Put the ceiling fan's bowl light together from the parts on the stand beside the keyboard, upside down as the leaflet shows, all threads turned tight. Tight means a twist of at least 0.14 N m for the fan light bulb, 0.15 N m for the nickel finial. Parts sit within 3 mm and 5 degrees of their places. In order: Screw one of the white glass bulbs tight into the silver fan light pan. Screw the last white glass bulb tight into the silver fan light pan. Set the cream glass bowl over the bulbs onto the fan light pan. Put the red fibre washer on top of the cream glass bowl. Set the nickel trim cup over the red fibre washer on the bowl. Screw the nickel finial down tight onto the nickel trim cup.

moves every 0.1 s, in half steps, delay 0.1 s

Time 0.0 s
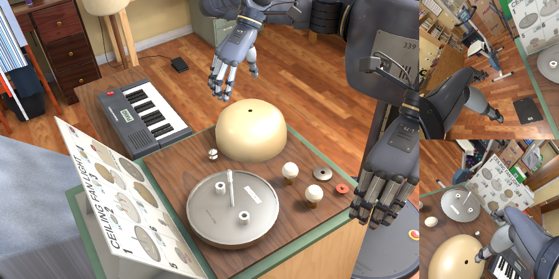C542 R504636442500600500432500427096t515488623i521606624m504606625r487607622l472604602e490619528 L555631352500600500568500573096t515512623i521394624m504394625r487393622l472396602e643617351

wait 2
Ri501500500r500489501l500498501
Ri502500500m501500500r500458494l502476507
Ri502500500m502500500r502437467l506446496
Rm502500500r503450448l507439468
Rl505462455
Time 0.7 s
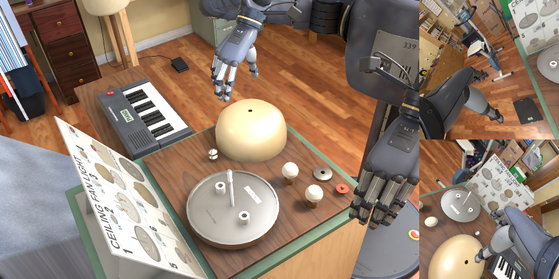C542 R504636442500600500432500427096t515488623i523605624m505606625r488550602l476562605e490619528 L555631352500600500568500573096t515512623i521394624m504394625r487393622l472396602e643617351

Rl501489465
Rl500500486
Rr500500495l501500495
Rl501501496
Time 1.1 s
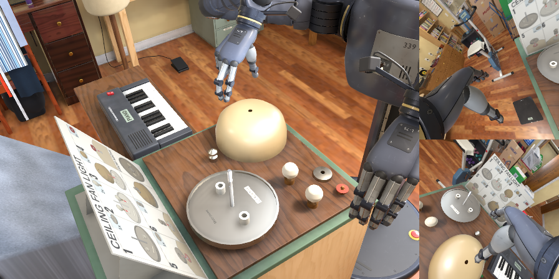C542 R504636442500600500432500427096t515488623i523606624m506606625r490540570l478538563e490619528 L555631352500600500568500573096t515512623i521394624m504394625r487393622l472396602e643617351

Rr500501497l500501497 Li501500500r500511501l500502501
Li502500500m501500500r500542494l502524507
Li502500500m502500500r502563467l506554496
Lr503550448l507561468
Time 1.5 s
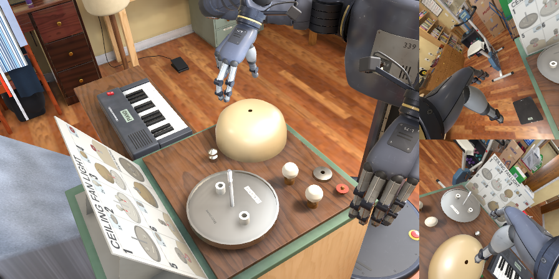C542 R504636442500600500432500427096t515488623i523606624m506606625r490540566l479539559e490619528 L555631352500600500568500573096t515512623i522395624m505394625r487423620l473411608e643617351

Lr502523457l505538455
Ll501510466
Ll500499484
Rt500501500i500498501m500499500 Lt500499500i501502501m500501500r500499495
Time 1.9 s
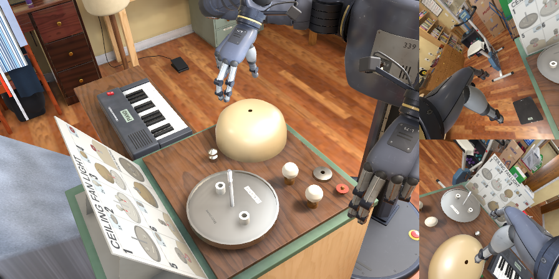C542 R504636442500600500432500427096t515488623i523606624m506606625r490541566l479539559e490619528 L555631352500600500568500573096t515512623i523394624m506394625r490461571l478461564e643617351

R506506494500498500500t500509501i500488501m500491500 L496506506500502502500t500491501i501512501m500509500l501500497
R515518487500492500500t500512501i500486501m500488500 L487516511500504506500t500489501i500514501m500512500
R528538472500486500500t500514501i501489500m500488500 L472532522499506512500t500486501i500511500m500512500
R543556455500480500500t500510501i501490500m500488500 L457548533499508518500t500488500i500510499m500512500
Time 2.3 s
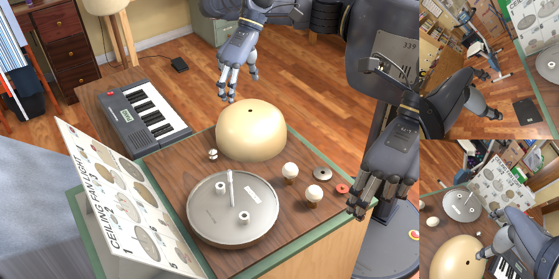C542 R506637441500600500434500425086t515495624i523594626m506598625r490541566l479539559e490620527 L554633353498600500569502572085t515504624i524406626m506402625r490460566l479461560e643618350

R556572444500472500500t500507500i500489500m500488500 L447560542500512522500t500487500i500511500m500512500
R565582437500468500500t500506500i500496500m500489500 L440566548500516528500t500487500i500512500m500512500
R567582435500466500500t500507500i500496500m500495500 L440570550500516532500t500488500i500512500m500512500
R565580437500466500500t500502500i500497500r500500499 L440570550501518534500t500490500i500512500m500512500
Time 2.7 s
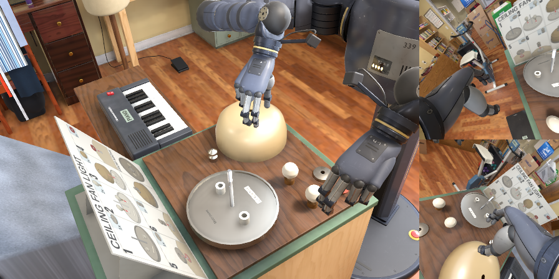C542 R517652430500600500450500414061t515507625i524583626m506584625r490541566l479539559e488626517 L542645362482598500574514566056t515489624i524419625m506417625r490460566l479461560e641628350

R558572446498468500500t501512499i499490499m500494499r500500498l500500498e502534448 L440570550503520536500t500491500i500512500m500512500e501570510
R547560455498470500500t500501500i500499500m500499500r500499500l501500500 L440572548503520538500t500491500i500505500m500511500e501574514
R535544466498476500500t501512499i500495500m500494499r500500499l500500499 L440570548503518536500t500491500i500505500m500505500
R522528478498484500500t499497500i500504500m500502500r500500501l500500501 L440570548504516532500t500497500i500503500m500504500
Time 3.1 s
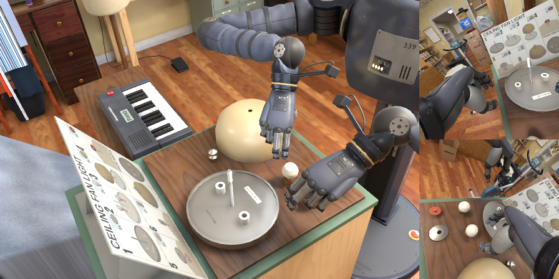C542 R530668417500600500472500404047t516516624i523577625m506579625r490540565l479539558e488634505 L528660373458590506577532555029t515477625i524433625m506432625r490460566l479461560e640643353

R511514489500492500500i500503500 L447564542504516530500i500501500m500501500
R504506496 L455554535504514526500t500494498i499504499m500505499r500500499l500500499
L466540526504510520500t500499500i500501500m500501500r500500499
Rt500499500 L477526516503506514500t500494499i500504499m500503499l500500499
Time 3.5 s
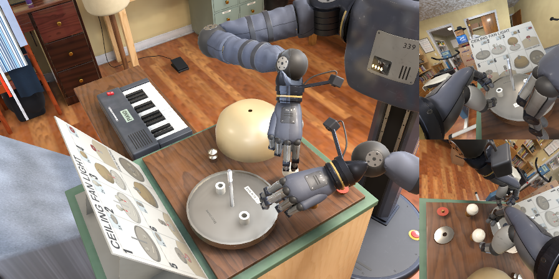C542 R533672414500600500480500402052t515513624i524580626m506580625r490540566l478539559e489637501 L515674383439578516574548547018t515470624i523436625m506437625r490460566l479461560e637663360

L487514509501502508500t501490498i500505499m500504498r500500497l500500497
Lt500501500i500499500m500499500r500500501l500500501
Ll500500501
L500500498r500500502
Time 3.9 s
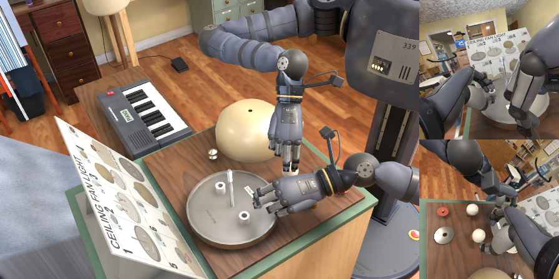C542 R533672414500600500479500402053t515513624i524581626m506580625r490540566l478539559e489637501 L513676385436574518572551546009t516464623i523440624m506439624r490460564l479461558e637666362

hold
L500500500
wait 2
R500506500 L500506500
R500518502 L500516500
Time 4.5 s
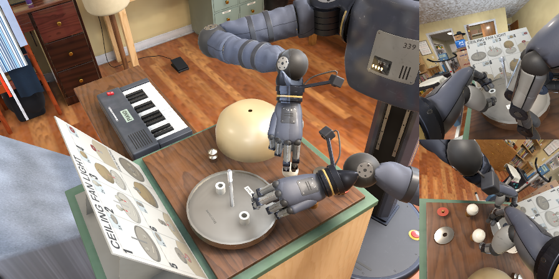C542 R533672414500600500479500402053t515513624i524581626m506580625r490540566l478539559e489637501 L513676385436574518572551546019t515471624i524436625m506436625r490460566l478461559e637666362

R500534502 L500526500
R500544502 L500532502e506512506
R500544500 L500530502
R500538500t500505500i500496500m500496500 L500522500
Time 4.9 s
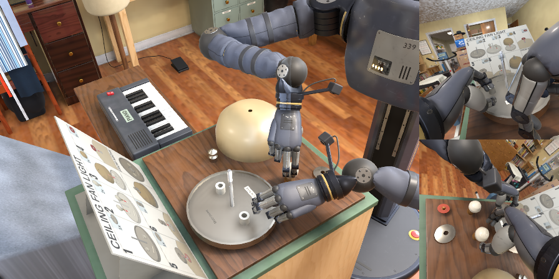C542 R533679414500600500479500402053t515513624i524581626m506580625r490540566l478539559e489641503 L513682385436574518572551546019t515471624i524436625m506436625r490460566l478461559e638669363

R500526500i500495500 L500514500
R500514500t500505500i500495500m500496500 L500512500
Rt500504500i500495500m500496501 Lt499502501
R498502500t500504500i500495500m500496501
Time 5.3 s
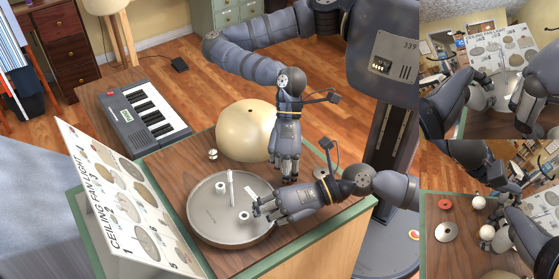C542 R533684414500600500479500402044t515517624i524576626m506576625r490540566l478539559e490643503 L513684385435574518572552546017t516468623i524436625m506436625r490460566l478461559e638670364

Rt500504500i500494500m500495500 L498508500t498504502
Rt500504500i500494500m500494500 Lt498505502
Rt500499500i500499500m500494500 Lt497506502
Rt500501500i500498500m500499500 Lt497507501
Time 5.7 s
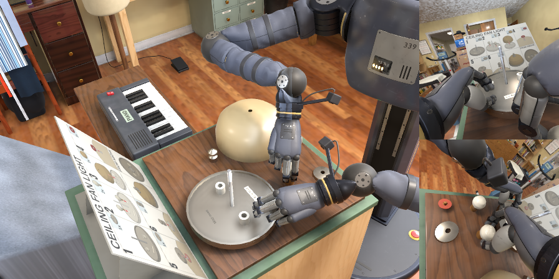C542 R533684415500600500479500402035t515520625i524570626m506570626r490540566l478539559e490643503 L513684385435574518572552546016t516467624i524436625m506436625r490460566l478461559e638670364

Rt501507499i500496499m500499499r500500499 Lt497508501
Rt501513498i499494499m500497498r500500497l501501498 Lt497509501
Rt501515497i499493498m500494498
Rr500500497l501500497 Lt496509502
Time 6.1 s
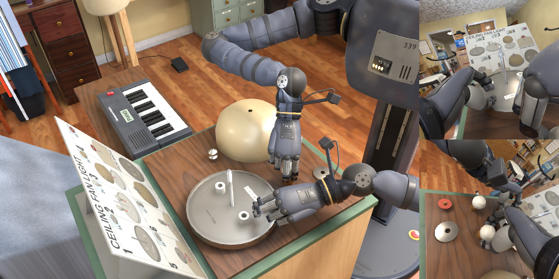C542 R533684415500600500479500402034t515521624i524570626m506570625r490540564l479539558e490643503 L513684385435574518572552546016t516468624i524436625m506436625r490460566l478461559e638670364

R498494500t501514497i499491498m500493498r500500497l500500498 Lt496510502
R498484500l500500498 L498510500
R500478498r500500497l500500498 L498514500t496511502
R500474498 L498516500
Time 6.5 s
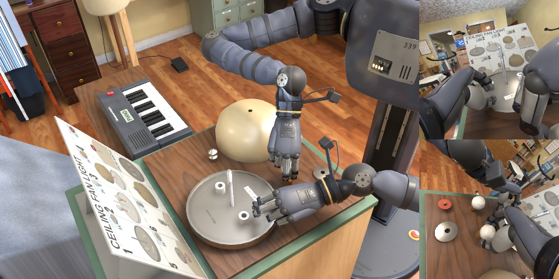C542 R533682415500600500479500402033t515522624i524569626m506570625r490540561l479540555e489642503 L513684385435574518572552546017t516468624i524436625m506436625r490460566l478461559e638670364

R492472501i499492498r500500497l500501498 L498518500t495512502
R482470503500498500500 Lt495513502
R457470507500496500500r500501498l500501498 Lt495514502
R423470510500494498500e494470560 Lt495515502
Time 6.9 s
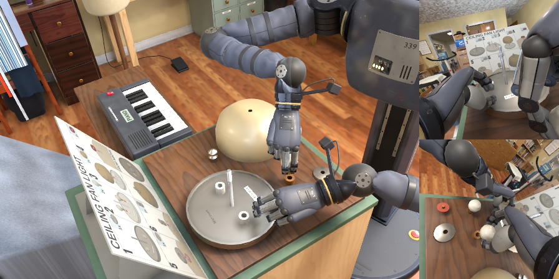C542 R531675415499600500480500402033t515522624i524569625m506569625r491540558l479541553e489638506 L513684385435574518572552546016t516467624i524436625m506436625r490460566l478461559e638670364

R399470510500492498500
R387470504500490500500r499501499l500501499 L498518500t494516502
R384474489500490500500 Lt494517501
R388478474500488500500
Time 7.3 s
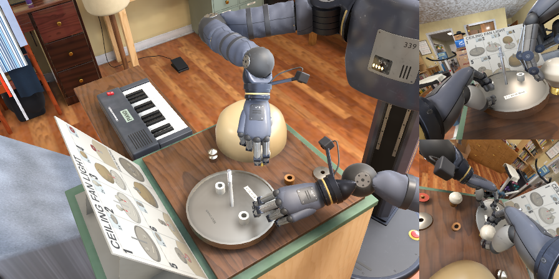C542 R512670417500600500486500401033t515522624i524569625m506569625r490541557l478541552e488634516 L513684385435574518572552546016t516467624i524436625m506436625r490460566l478461559e638670364

R403486459500488500500r500501499l500500499 Lt494518502
R428492448500490500500 Lt494519502
R454500450500492500500
R477510464500494502500 Lt494520502
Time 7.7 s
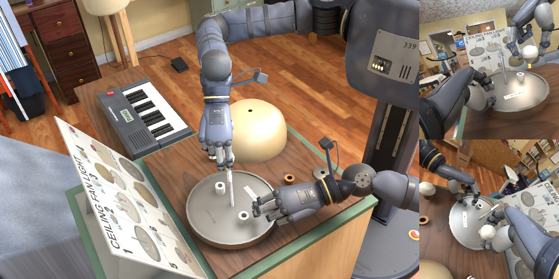C542 R491666408501600500495500400033t515522624i524569625m506569625r490542556l478542551e488634509 L513684385435574518572552546017t516468623i524436625m506436625r490460566l478461559e638670364

R490512479 Lt493520502
Lt493520502
Lt493521503
hold
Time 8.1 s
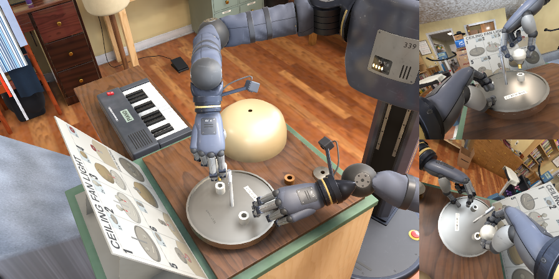C542 R488667405500600500497500400033t515522624i524569625m506569625r490542556l478542551e488634506 L513684385435574518572552546017t516468623i524436625m506436625r490460566l478461559e638670364

Lt493522502
R498502498 Lt493522502
hold
Lt493523501
Lt493523501
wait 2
R498502496
R496502496
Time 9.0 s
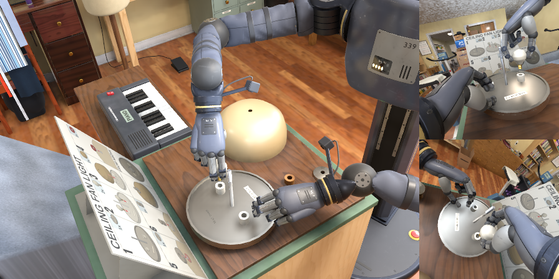C542 R489667405499600500497500400033t515522624i524569625m506569625r490542556l478542551e488634507 L513684385435574518572552546018t515469624i524436625m506436625r490460566l478461559e638670364

Lt493523501
hold
hold
R498504500
R498506498
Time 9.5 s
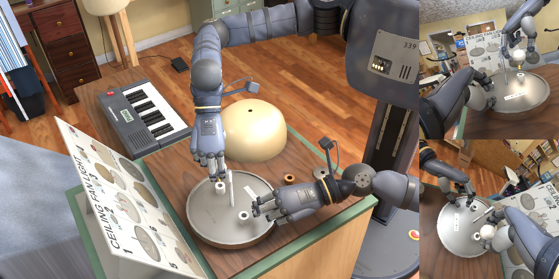C542 R488668404500600500497500400033t515522624i524569625m506569625r490542556l478542551e488634506 L513684385435574518572552546018t515470624i524436625m506436625r490460566l478461559e638670364

R498512498
R498516498 Lt492523502
R498518500
R498516500
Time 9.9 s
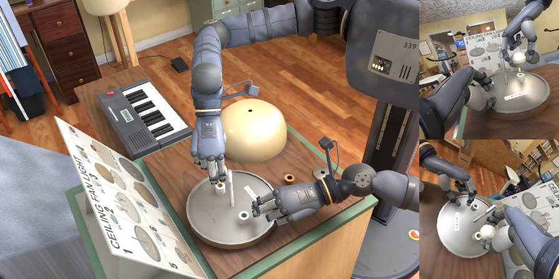C542 R488671404500600500497500400033t515522624i524569625m506569625r490542556l478542551e488636507 L513684385435574518572552546018t515470624i524436625m506436625r490460566l478461559e638670364

R498516498e500498504
R498516498
R496514498 Lt493523501
R498510498
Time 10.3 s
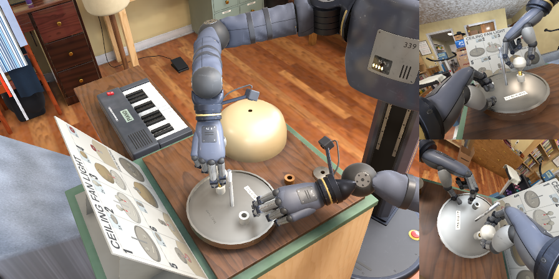C542 R488674404500600500497500400033t515522624i524569625m506569625r490542556l478542551e488636507 L513684385435574518572552546018t515470624i524436625m506436625r490460566l478461559e638670364

hold
R498502498
hold
hold
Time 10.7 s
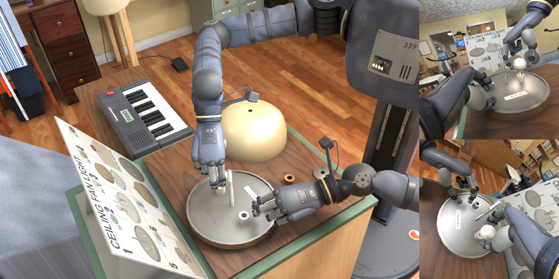C542 R488674404499600500497500400033t515522624i524569625m506569625r490542556l478542551e488636507 L513684385435574518572552546018t515470624i524436625m506436625r490460566l478461559e638670364

hold
R498508498
R498512498500504500500
R498510498500524500500t502513497m500494498r500501500
R498506500500548500500 Lt493523501
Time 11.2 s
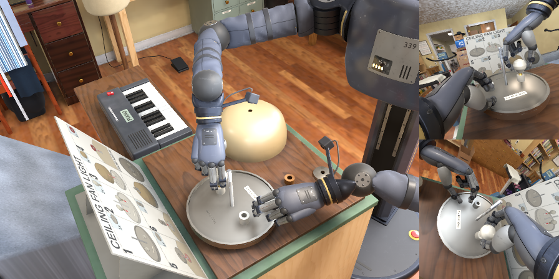C542 R488675404499600500493500400033t515521624i524569625m506569625r490542556l478542551e488636507 L513684385435574518572552546018t515470624i524436625m506436625r490460566l478461559e638670364

R496506500500570500500
R496506500500586500500
R498506498500592500500
R498506498500592500500t502513498i499493499m500495499
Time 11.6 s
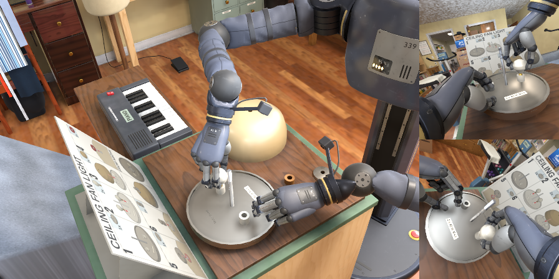C542 R488675404500600500443500418033t515521624i524569625m506569625r490543556l478542551e489637502 L513684385435574518572552546018t515470624i524436625m506436625r490460566l478461559e638670364

R498506498500592500500e509498432
R496506498502592500500
R496504498502592500500 Lt493523501
R498506498502592500500e524496416
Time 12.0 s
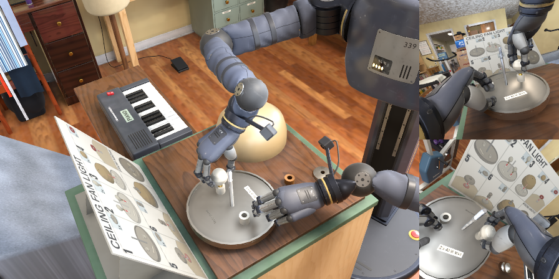C542 R488675404500600499404500472033t515521624i524568626m506569625r490543556l478542551e491637487 L513684385435574518572552546018t515470624i524436625m506436625r490460566l478461559e638670364

R498506498502592500500e524470422
R498506500502590502500t502510499i499495499m500496499e523452430
R498504500502580502500t501503500i500498500m500499500e525450436
R498504498502560500500t500499500i500501500m500501500e520448453
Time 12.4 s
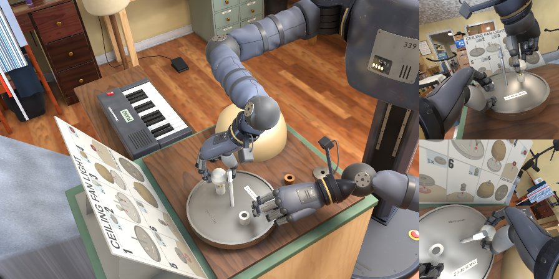C542 R488675404500600499407500537033t514521624i524568626m506569625r490543556l478542551e496629472 L513684385435574518572552546018t515470624i524436625m506436625r490460566l478461559e638670364

R496502498498510494500t500498500i500502500m500502500e502440496 Le504504504
R496500500497460490500t500497500i500504500m500503500e485440535
R494498502495426484500t500495500i500504500m500504500
R494500500498410480500t501495500i500508500m500507500r500498503l501499504e470484576 Lt492522501
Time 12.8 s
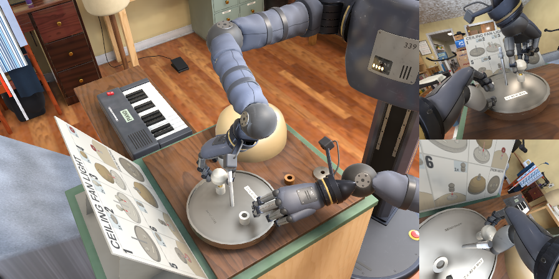C542 R488676404505600499406505533039t514518625i524572626m506572626r490543556l478542551e494618477 L513684385435574518572552546019t516470624i524436625m506436625r490460566l478461559e638670364

R494500498500404480500t501498500r500497504l500499503
R496498496501402480500r500499505l501498506
R496498494505400480500r500499503l500499503
R496498494509400483500l500500503
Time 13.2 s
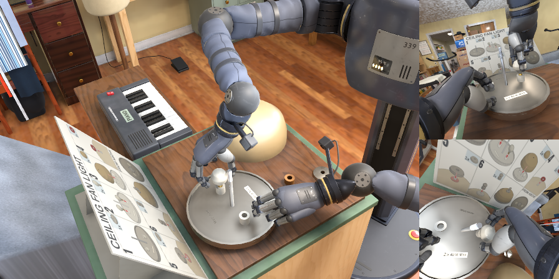C542 R488675404518598508409520463048t515515624i524579626m506578626r490541561l478540556e490619491 L513684385435574518572552546019t515470623i524436625m506436625r490460566l478461559e638670364

R499500492513402485500r500500502l500500502 Lt493521502
R501500492515404487500t500505500i500495500m500495500r500500504l501499503
R501500492515412489500i500494500r500500504
R502502494513424493500t500505500i500494500m500494500
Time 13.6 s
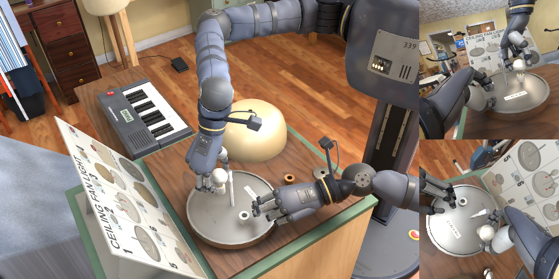C542 R488674404514594531458534416044t515517625i524576626m506576626r490540564l479539559e490622489 L513684385435574518572552546019t515470624i524436625m506436625r490460566l478461559e638670364

R500502496508448497500t500505500i500493500m500494500
R500502498506470498500i500493500m500494500e505492488
R498502500504496500500t500499500i500496500m500494500
R496500500502520500500t500504499i499496499m500498499 Lt492520501
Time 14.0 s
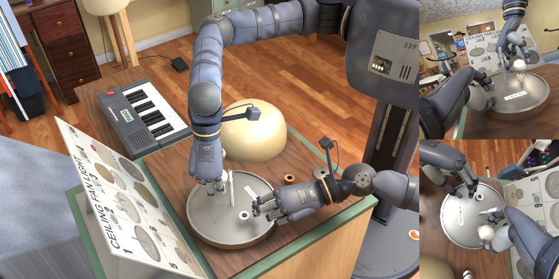C542 R488675404505592540489540409035t516520625i524571626m506571626r490540566l479539560e491621485 L513684385435574518572552546019t515470624i524436625m506436625r490460566l478461559e638670364

R494502502500550500500t500509498i499495498m500497498r500500498l500501498
R492502503500576500500t501514497i499493498m500495497r500500497l501500497
R492500503500596500500l501500497 Lt492520502
R492500503500608500500t501511498r500500497l501500497 Lt492520502
